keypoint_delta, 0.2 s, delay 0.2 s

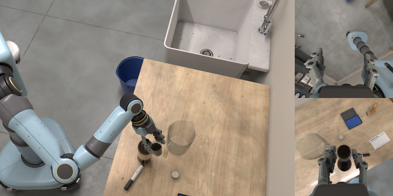R 99 1220 518, 44 84 -33, -62 2 -78, 46. L -543 1021 1228, 0 100 0, 53 0 -85, 104. Camera 2307, 5 85 52, 100 -5 0

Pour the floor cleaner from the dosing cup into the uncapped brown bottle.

R488501510505492491511492498 L500500500
